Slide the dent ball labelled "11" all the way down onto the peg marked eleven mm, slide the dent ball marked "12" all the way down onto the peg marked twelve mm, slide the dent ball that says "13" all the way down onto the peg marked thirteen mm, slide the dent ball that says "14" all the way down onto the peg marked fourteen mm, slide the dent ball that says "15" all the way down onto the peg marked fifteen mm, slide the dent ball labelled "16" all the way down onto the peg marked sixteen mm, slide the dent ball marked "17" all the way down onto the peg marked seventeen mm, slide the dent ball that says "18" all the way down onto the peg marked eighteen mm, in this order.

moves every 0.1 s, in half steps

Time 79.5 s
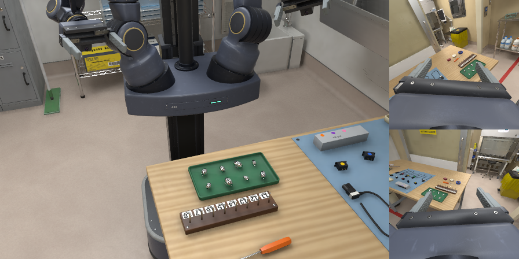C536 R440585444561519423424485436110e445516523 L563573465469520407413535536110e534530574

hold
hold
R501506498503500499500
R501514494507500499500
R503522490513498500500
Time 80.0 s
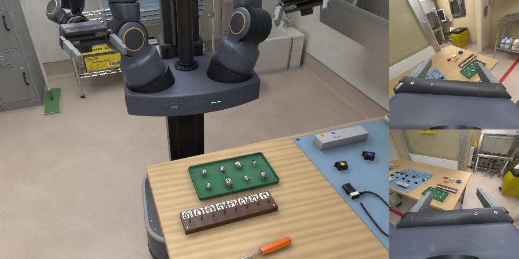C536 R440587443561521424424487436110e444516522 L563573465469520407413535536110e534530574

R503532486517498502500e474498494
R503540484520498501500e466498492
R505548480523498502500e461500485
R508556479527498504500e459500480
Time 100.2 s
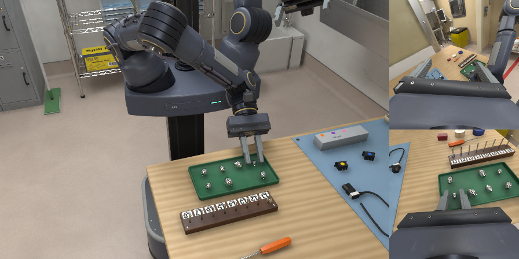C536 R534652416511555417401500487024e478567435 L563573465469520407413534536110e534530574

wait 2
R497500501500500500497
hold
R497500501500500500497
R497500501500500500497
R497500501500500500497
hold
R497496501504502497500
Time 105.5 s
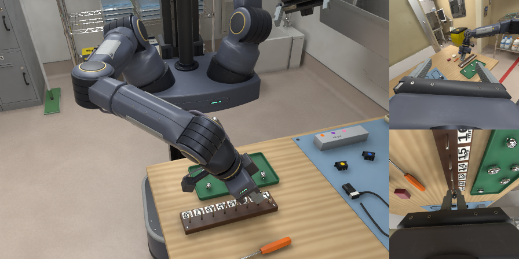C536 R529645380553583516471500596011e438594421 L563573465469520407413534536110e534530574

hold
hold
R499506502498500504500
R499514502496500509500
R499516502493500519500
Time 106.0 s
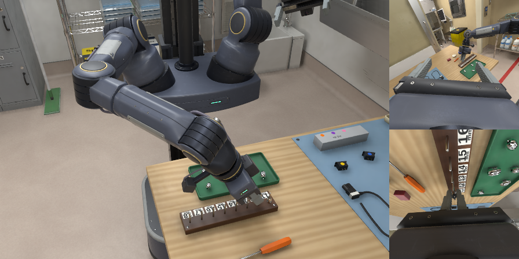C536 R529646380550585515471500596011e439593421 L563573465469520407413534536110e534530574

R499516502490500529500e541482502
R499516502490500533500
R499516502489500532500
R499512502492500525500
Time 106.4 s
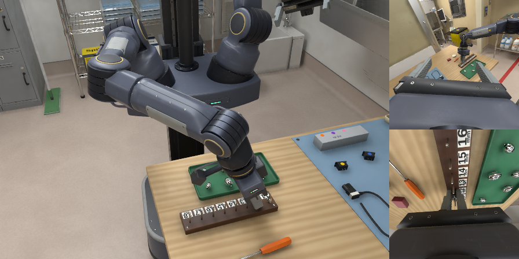C536 R529650380531595509471500596011e448589421 L563573465469520407413534536110e534531574

R499508502495500515500
hold
hold
R499500502
hold
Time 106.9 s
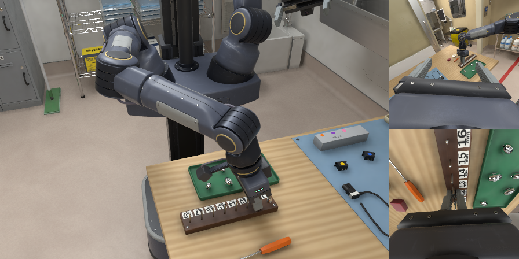C536 R529651380524597507471500596011e452588422 L563573465469520407413534536110e534531574

hold
hold
R499500502500500500514
hold
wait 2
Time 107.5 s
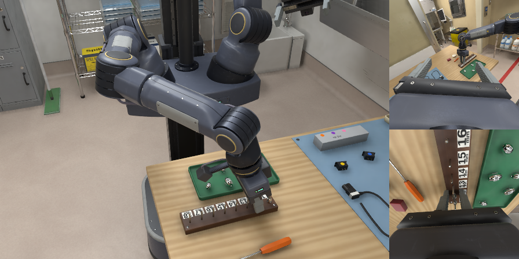C536 R529651380524597507471500596025e452588422 L563573465469520407413534536110e534531574

hold
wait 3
R500488500496496505500
R500476500491492509500
R499460502485486513500
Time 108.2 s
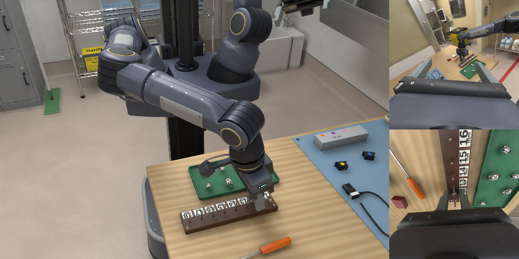C536 R529648380520598504468502595025e453586422 L563573465469520407413534536110e534531574

R497452501480480517500
R495454502477478520500
R494464504476478522500
R488474507476478522500
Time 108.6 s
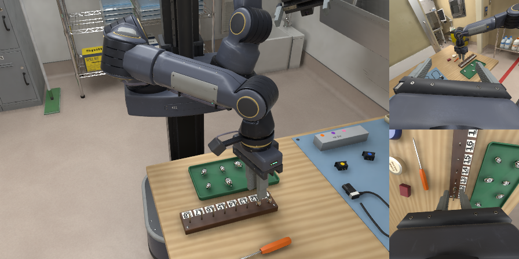C536 R528640380506599490452511587025e456578424 L563573465469520407413534536110e534531574

R480482510476478522500
R473490514477478520500
R469496518477478520500
R465496521477478520500
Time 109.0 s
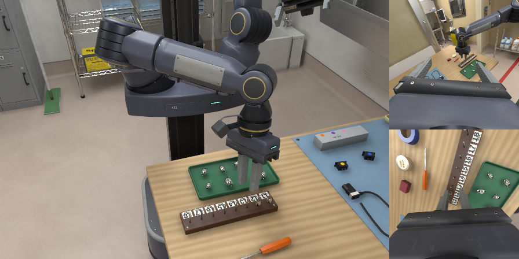C536 R523638383494596474437517576025e455571426 L563573465469520407413534536110e534531574

R464496523476478522500
R463496522478478523500
R462498524479478521500
R459500525476476522500
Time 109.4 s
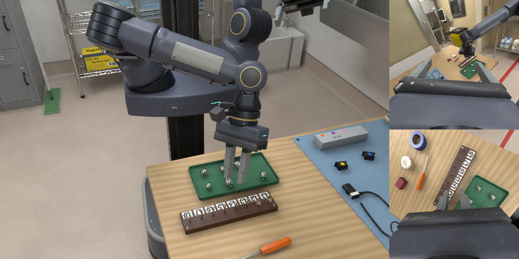C536 R515638387485589457423517562025e451564429 L563573465469520407413534536110e534531574

R459504525476478522500
R462510524476478522500e493484505
R464516523479478521500
R465520521479478521500
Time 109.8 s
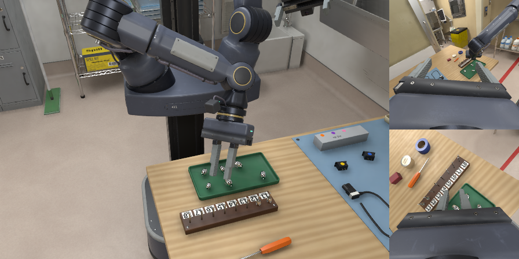C536 R508641392481578440412513545025e449559430 L563573465469520407413534536110e534530574

R470520521476478522500
R473522518476478522500
R480520514477478520500
R484518510480480519500
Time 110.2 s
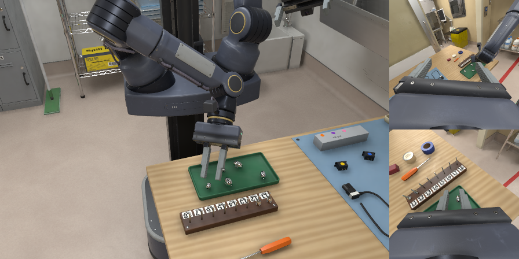C536 R503645395481563425404506529025e453559431 L563573465469520407413534536110e534530574

R489514508480482517500
R496508505488488512500
R499504502492494507500
hold
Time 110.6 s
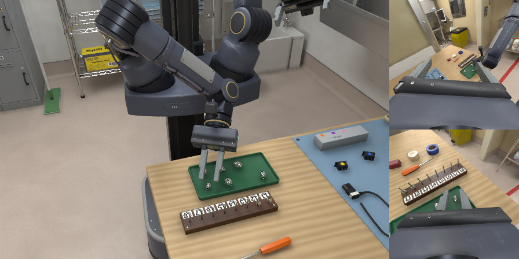C536 R502647396482555419402500521025e457560431 L563573465469520407413534536110e534530574

R499500502497498501500
hold
hold
R496504503500504500500
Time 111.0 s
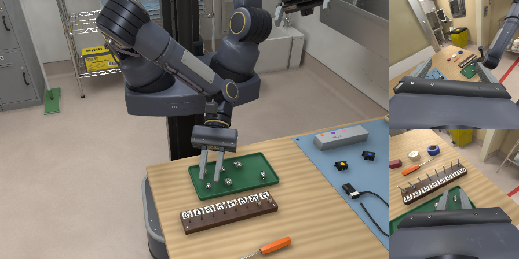C536 R502647396483555418402500521025e457561431 L563573465469520407413534536110e534530574

R496512503502508501500
R497518501502508501500
R497518501500506500500
R497516501
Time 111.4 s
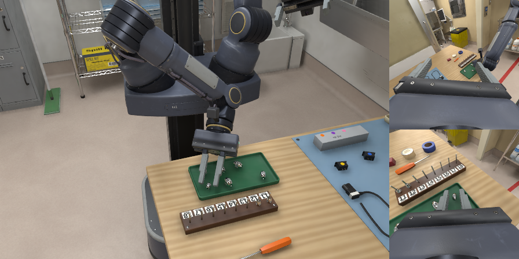C536 R502651396478555420403499526025e460564430 L563573465469520407413534536110e534530574

R499510502
R499506502
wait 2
R497498501500500500484
hold
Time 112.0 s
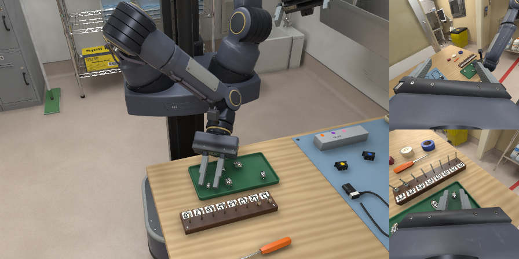C536 R502652396478555420403499526025e460565430 L563573465469520407413534536110e534530574

hold
hold
hold
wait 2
R499498502501500498496
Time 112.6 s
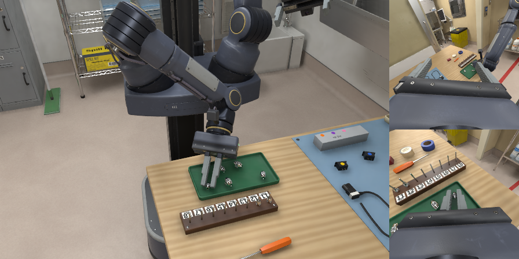C536 R502652396478555420403499526012e460565430 L563573465469520407413534536110e534530574

hold
hold
hold
R499492502504504497500
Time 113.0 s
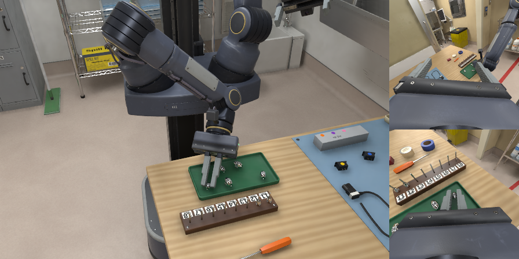C536 R502652396479556420403500526012e460565430 L563573465469520407413534536110e534530574

R499482502509508491500
R498470499517512484500
R498462499522516477500
R501462498526518475500
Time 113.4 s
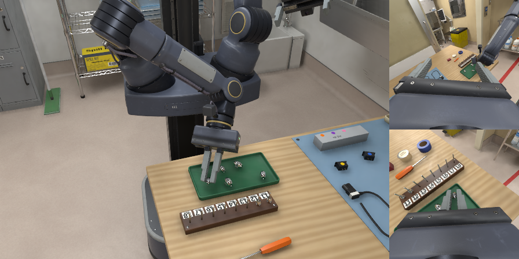C536 R502647395479566428406506534012e453560430 L563573465469520407413534536110e534530574

R504466495527518473500
R509470491527518473500
R512474490526516475500
R515478487526516475500
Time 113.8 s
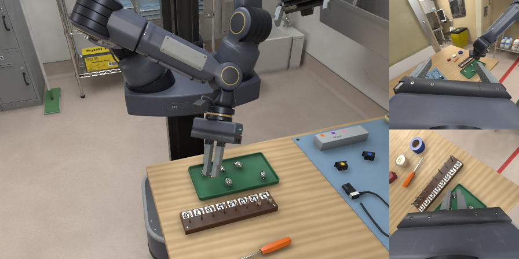C536 R504641394485582444413516548012e443557431 L563573465469520407413534536110e534530574

R517482484526518475500
R520486483526518475500
R522490482526516475500
R523494480526518475500e483534485
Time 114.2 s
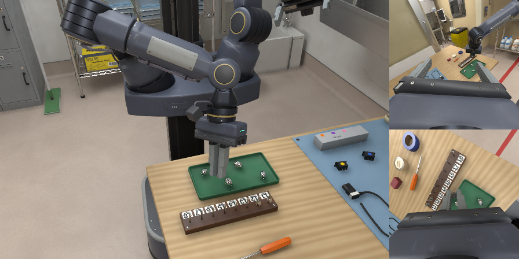C536 R508638390495592462424521561012e438560430 L563573465469520407413534536110e534530574

R525496481526518475500
R525500481526518475500
R526500479526518475500
R526502479524518474500
